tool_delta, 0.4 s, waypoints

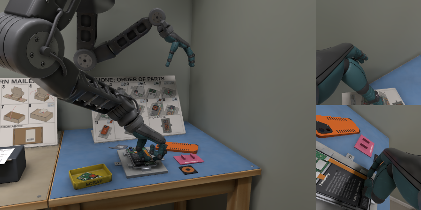R -14 346 757, 1 100 -3, 98 0 19, 1, tips 18 34 106, 19 56 108, 6 45 63, -10 42 56. L 99 39 1106, 0 100 0, -95 0 -30, 96, tips 15 12 123, 21 -106 124, 4 -106 125, -13 -107 122. Base. Camera 368, 0 20 98, 100 -1 0

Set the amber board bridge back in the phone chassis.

R500500500500500500502t500498500i500502500m500500500r500500500 L500500500
